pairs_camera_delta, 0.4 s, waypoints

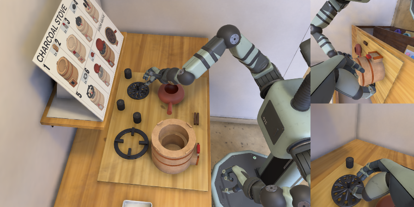R -44 -105 1358, -64 49 59, 0 -77 64, 23, tips 13 22 104, 20 57 105, 5 58 104, -9 34 55. L 229 262 978, -62 43 66, -8 80 -60, 25, tips 12 -14 104, 13 -65 105, 5 -37 62, -9 -34 56. Base. Camera 1128, 0 -60 -80

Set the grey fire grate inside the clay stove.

R: position x=-24 y=+8 z=+38 rotation rx=+2.2 ry=+11.2 rz=+1.4 grip=+5 thumb thumb_x=+0 thumb_y=-3 thumb_z=+1 index index_x=+0 index_y=+3 index_z=+1 middle middle_x=+0 middle_y=+2 middle_z=+1 ring ring_x=+0 ring_y=+0 ring_z=+0 | L: position x=-1 y=+0 z=-1 rotation rx=-0.3 ry=+0.0 rz=+0.0 grip=-1 thumb thumb_x=+0 thumb_y=-1 thumb_z=+0 index index_x=+0 index_y=+0 index_z=+0 middle middle_x=+0 middle_y=+0 middle_z=+0 ring ring_x=+0 ring_y=+0 ring_z=-1 | base forward=+0 left=+0 turn_left=+0.0
